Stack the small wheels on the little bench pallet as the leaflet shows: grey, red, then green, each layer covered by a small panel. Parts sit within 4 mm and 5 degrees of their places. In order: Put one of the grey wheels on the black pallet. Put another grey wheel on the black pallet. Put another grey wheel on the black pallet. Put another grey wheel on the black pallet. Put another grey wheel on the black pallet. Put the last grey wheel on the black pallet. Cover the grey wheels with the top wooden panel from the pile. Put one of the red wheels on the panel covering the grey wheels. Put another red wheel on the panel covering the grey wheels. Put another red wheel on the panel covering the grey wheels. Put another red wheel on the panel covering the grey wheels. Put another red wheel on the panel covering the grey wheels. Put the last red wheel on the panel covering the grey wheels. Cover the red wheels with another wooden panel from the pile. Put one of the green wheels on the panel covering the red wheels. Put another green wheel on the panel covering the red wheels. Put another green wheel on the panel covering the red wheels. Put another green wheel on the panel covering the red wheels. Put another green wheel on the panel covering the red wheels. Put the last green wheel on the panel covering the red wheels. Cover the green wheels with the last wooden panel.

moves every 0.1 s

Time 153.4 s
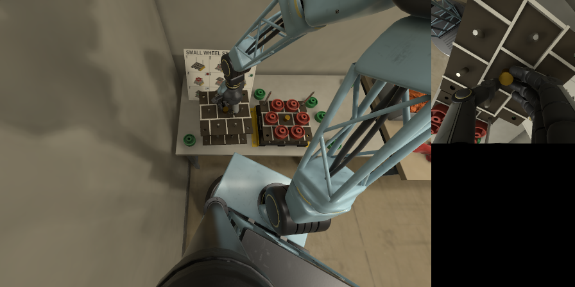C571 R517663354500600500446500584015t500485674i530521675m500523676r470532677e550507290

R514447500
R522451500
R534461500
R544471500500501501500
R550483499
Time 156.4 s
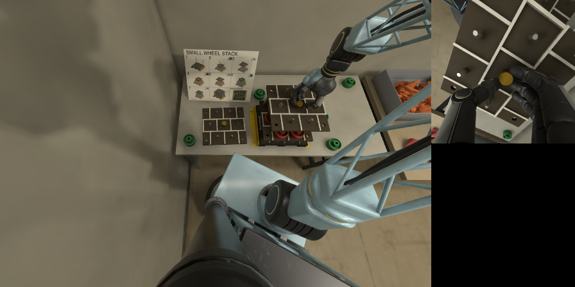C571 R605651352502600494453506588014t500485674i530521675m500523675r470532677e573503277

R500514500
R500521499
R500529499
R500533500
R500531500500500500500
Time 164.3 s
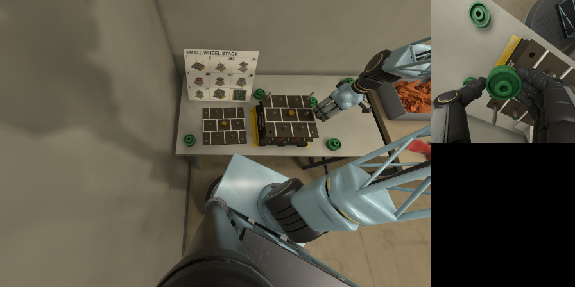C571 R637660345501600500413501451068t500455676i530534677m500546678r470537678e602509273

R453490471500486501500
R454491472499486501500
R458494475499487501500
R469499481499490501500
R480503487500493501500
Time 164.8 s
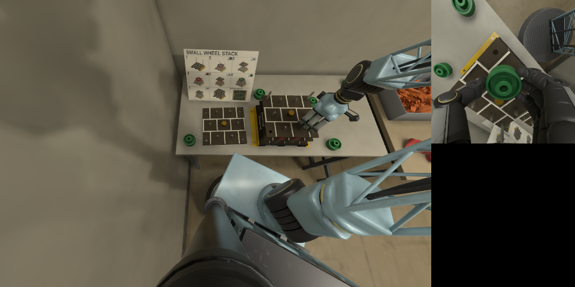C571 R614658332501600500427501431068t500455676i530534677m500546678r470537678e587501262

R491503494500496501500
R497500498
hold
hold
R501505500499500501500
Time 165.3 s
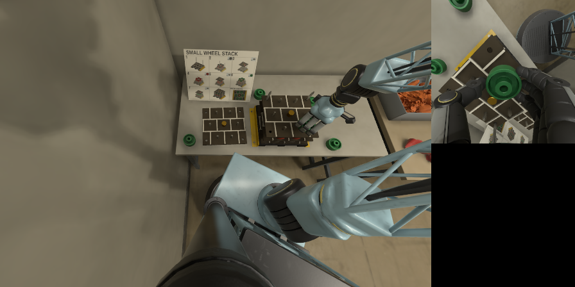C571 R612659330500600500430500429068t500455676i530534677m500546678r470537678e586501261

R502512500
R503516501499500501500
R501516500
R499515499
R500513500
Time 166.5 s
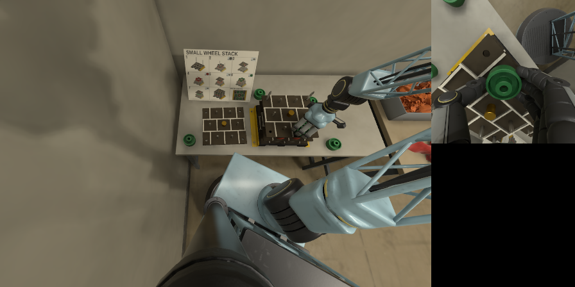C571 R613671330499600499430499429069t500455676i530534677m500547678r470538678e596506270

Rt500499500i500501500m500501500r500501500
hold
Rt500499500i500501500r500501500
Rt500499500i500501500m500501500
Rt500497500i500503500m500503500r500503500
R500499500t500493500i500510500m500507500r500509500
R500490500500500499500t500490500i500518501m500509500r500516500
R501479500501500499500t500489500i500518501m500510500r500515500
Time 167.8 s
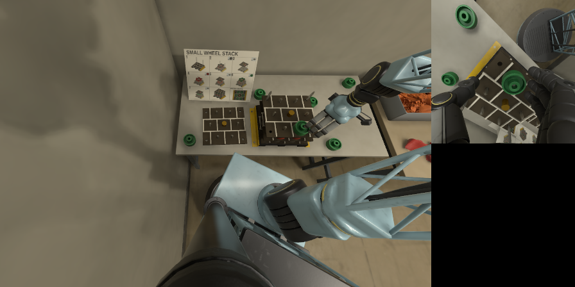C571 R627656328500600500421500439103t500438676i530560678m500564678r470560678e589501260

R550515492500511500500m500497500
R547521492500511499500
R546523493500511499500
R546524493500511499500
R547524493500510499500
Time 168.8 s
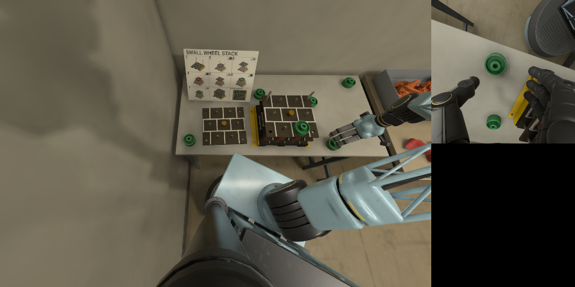C571 R675684321499600500403499475100t500438676i530560678m500561678r470560678e627521271

R521538496500509499500
R512531498500507499500
R504522500500505499500
R500511500
hold
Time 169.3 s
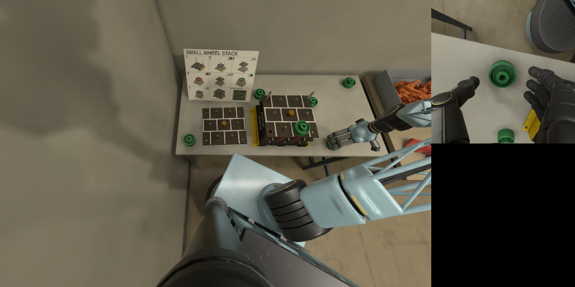C571 R680696320499600500401499484100t500438676i530560678m500561678r470560678e636530276

R500500500
hold
R500503500t500501500i500499500m500499500r500498500
R500514500t500505500i500495500m500495500r500495500
R501526500t500508500i500492500m500492500r500491500
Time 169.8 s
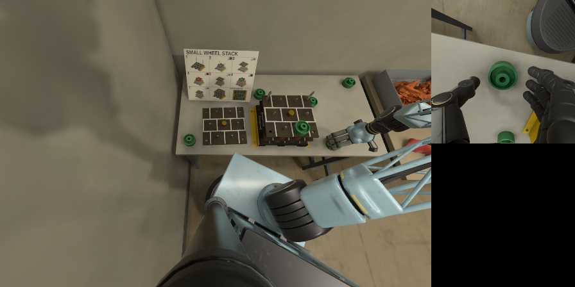C571 R680700320499600500401499484096t500440676i530558678m500558678r470557678e638532278

R501527500500500499500t500511500i500490500m500490500r500489500
R501519500t500509500i500489500m500489500r500489500
R500510500t500507500i500488500m500488500r500489500
R500505500t500506500i500488500m500488500r500489500
Rt500508500i500488500m500499500r500488500
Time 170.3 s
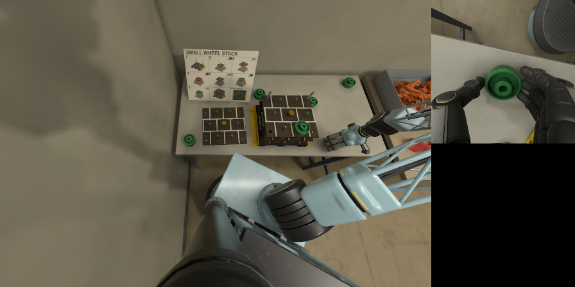C571 R680708320500600500401500484072t500451676i530541678m500545678r470541678e642538281

Rt500510500i500488500m500501500r500488500
Rt500504499i500499499m500497499r500500499
Rt500511498i500498499m500490499r500498499
Rt500520496i500495498m500485498r500493498
Rt500522496i500493498m500485498r500491498
Rt500524495i500491498m500482498r500488498
R499498499m500481497
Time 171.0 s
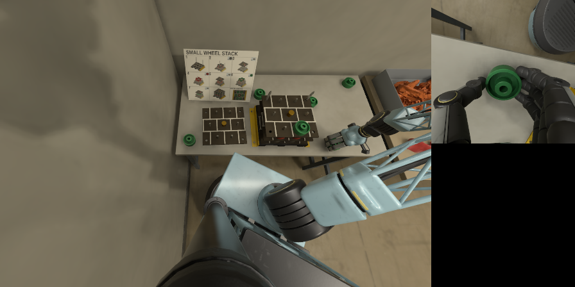C571 R680708320500600500401500484068t500454676i530534677m500546678r470536678e642538281

R499489500
R500476500
R499462500500498500500e481476487
R495452500500496500500
R488448502500493500500
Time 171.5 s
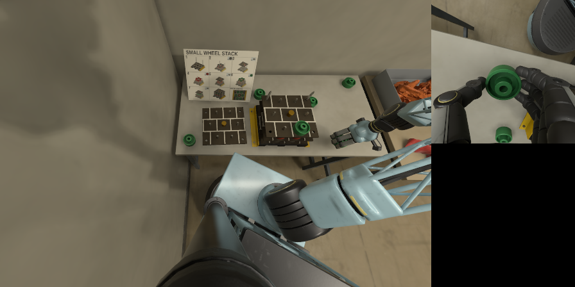C571 R678691320501600500402501480068t500454676i530533677m500546678r470536678e634529276

R480448503500492501500
R472453503500492501500
R464459504500492500500
R457466505500491500500
R453472506500491501500
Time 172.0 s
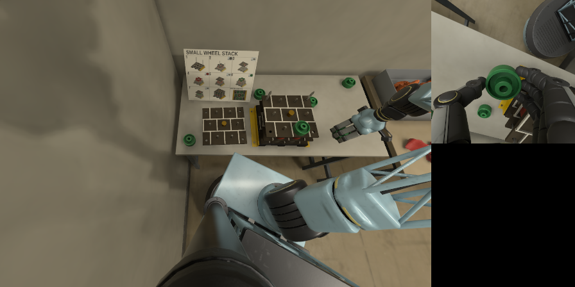C571 R660670322501600500406501465068t500454676i530533677m500546678r470536678e615513266

R451477506500492501500
R449480506500492501500
R448480506500491501500
R449480505499491501500
R449480505499491501500
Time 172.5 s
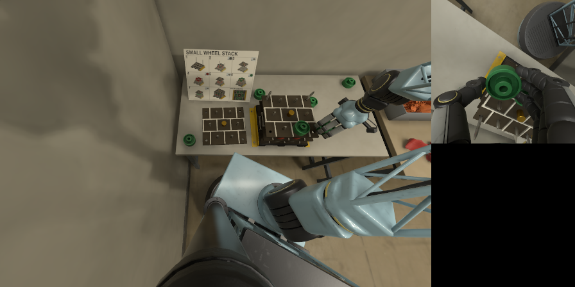C571 R632659325501600500413501450068t500454676i530533677m500546678r470536678e595504262

R449480506500492501500
R449480506500492501500
R449480506500491501500
R448483506500491501500
R448489506500492501500
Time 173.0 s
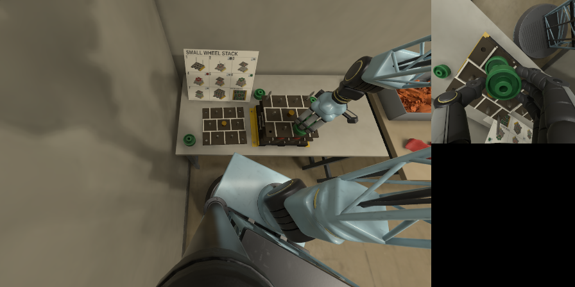C571 R605650328501600500422501437068t500454676i530533677m500546678r470536678e576498255

R453503505500492501500
R461515505500493501500
R476520504500494502500
R489519501500496502500
R497511500
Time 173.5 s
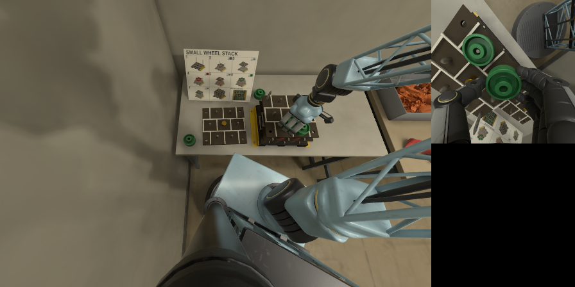C571 R590659329500600500429500429068t500454676i530533677m500546678r470536678e576499260

hold
hold
R500505500
R501513501
R501517501
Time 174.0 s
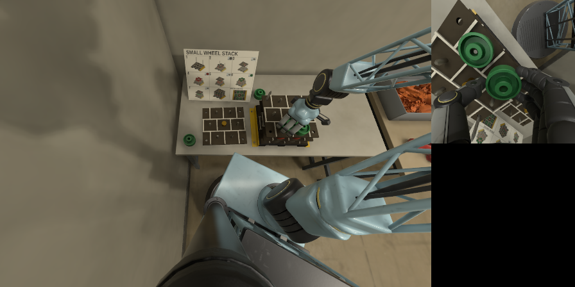C571 R590663330500600500429500429068t500454676i530533677m500546678r470536678e580500263

R500516500
R499514500
R500512500
R500508500
R500504499
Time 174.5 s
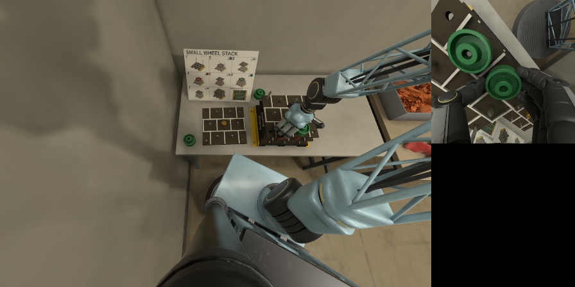C571 R590671330500600500429500429068t500454676i530533677m500546678r470536678e586503270

hold
hold
hold
R500501500t500512498i500496499m500491499r500494499
Rt500501500i500499500m500499500r500499500
Rt500499500i500501500m500501500r500501500
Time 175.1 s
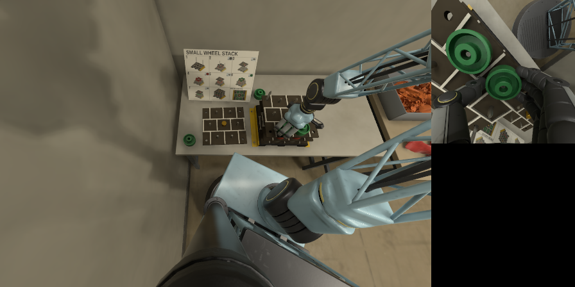C571 R591671330500600500429500429071t500453676i530534677m500547678r470537678e587503271

hold
R500501500t500499500i500501500m500501500r500501500
Ri500501500m500501500r500501500
Rt500495500i500506500m500505500r500505500
R500498500t500491500i500515500m500508500r500514500
R499489500t500488500i500521501m500510500r500518500
R497480500t500488500i500518501m500511500r500516500
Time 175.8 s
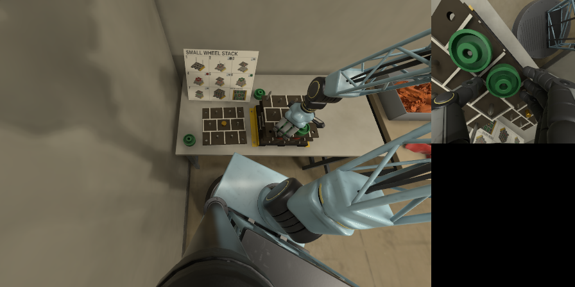C571 R590668330500600500429500429090t500443676i530551678m500556678r470552678e585503269

R487473499t500490500i500513500m500510500r500511500
R475473500t500495500m500506500
R461484500m500502500
R452497499t500501500m500499500
R449508500m500498500
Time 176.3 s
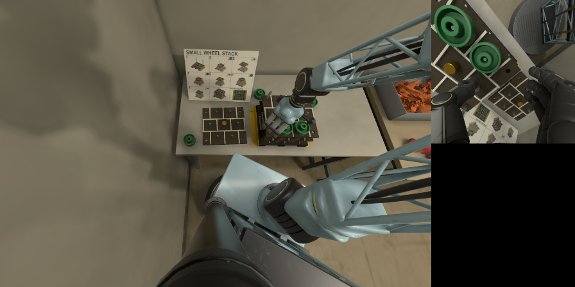C571 R572660330501600500429501429102t500437676i530560678m500563678r470560678e572498261

R449513500m500497500
R451515501
R453515502t500499500
R455515500
R457515498
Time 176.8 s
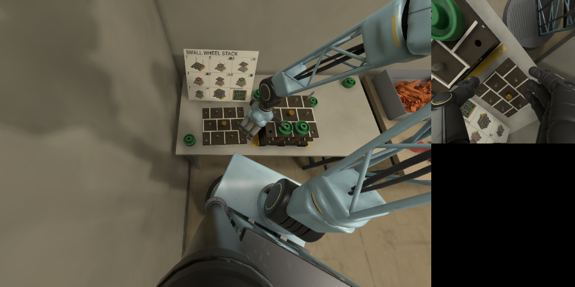C571 R546668330501600500429501429100t500437676i530560678m500561678r470560678e570501272

R457515496e497508528
R454515495499499501500e500511533
R451516495e500514537
R450516497e498517540
R450516498e497520543
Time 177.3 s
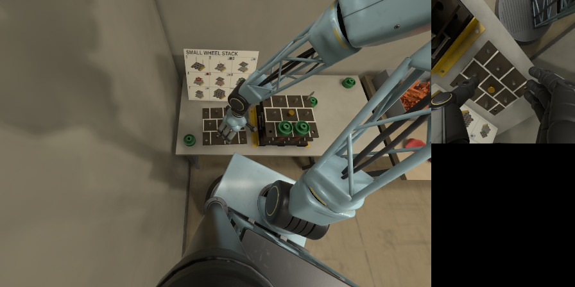C571 R521677328501600500430501429100t500437676i530560678m500561678r470560678e568507291

R450516498e495523545
R452516498e488523541
R454515498e478520533
R455514498e470517526
R454515498e465517523
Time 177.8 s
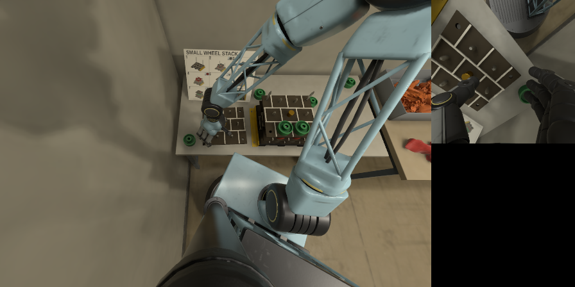C571 R495685328501600500430501429100t500437676i530560678m500561678r470560678e558519311

R452516498e463518522
R451516498e461519520
R452515499500500500500e462520517
R454514499e464520514
R458513499e468518512
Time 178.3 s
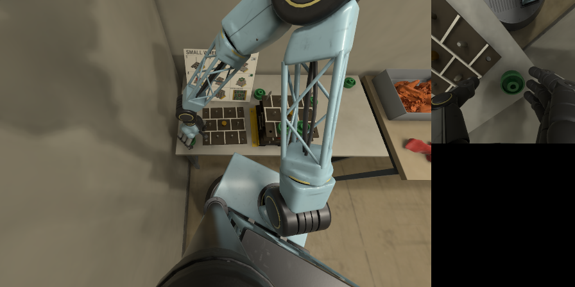C571 R469694327501600500430501429100t500437676i530560678m500561678r470560678e538530322

R468510499e475514508
R479507499e484509505
R490503499e493503501
R498500500e498500499
Re501498499
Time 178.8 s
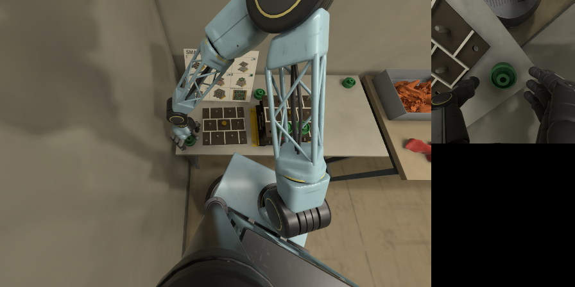C571 R461696327501600500430501429100t500437676i530560678m500561678r470560678e529535325

hold
R500502500t500502500i500497500m500499500r500499500
R499511502t500505500i500494500m500495500r500495500
R497519503t500509500i500491500m500492500r500492500
R498523502t500511500i500489500m500489500r500489500
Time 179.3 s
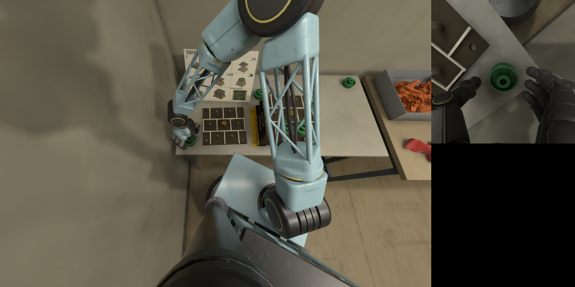C571 R460702328500600500430500429089t500443676i530554678m500555678r470555678e527538326

R500522501500500501500i500488500m500489500r500488500
R500515500t500506500i500488500m500488500r500488500
R501509500500500500500t500506500i500488500m500488500r500488500
Rt500508500i500488500m500501500r500489500
Rt500510500i500489501r500489500
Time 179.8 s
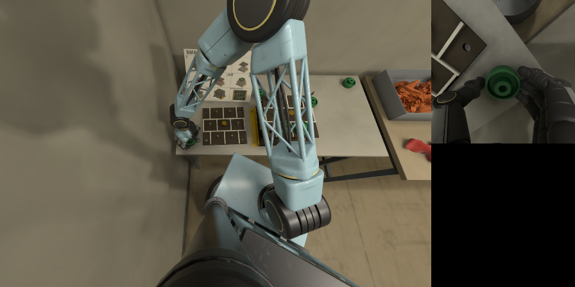C571 R460708328500600500430500429072t500452676i530536678m500547679r470538678e523542329

Rt500504499i500500499m500496499r500499499
Rt500511498i500499499m500488498r500496498
Rt500520496i500494498m500486498r500490497
Rt500522495m500486498r500489497
Rt500523495i500491498m500484498r500487497
R500497500t500523495m500483498
R501487500
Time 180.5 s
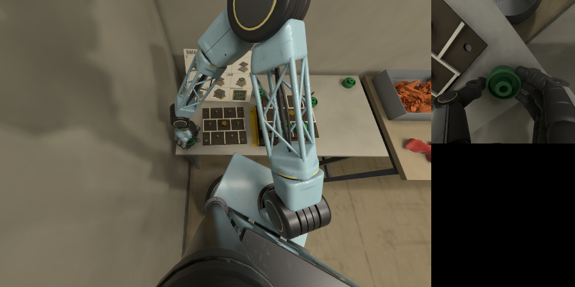C571 R461707328500600500430500429069t500454676i530533677m500547678r470537677e523542329

R504476501
R515468503500501501500
R528464505500502500500
R539467508500502500500
R545472509500503500500
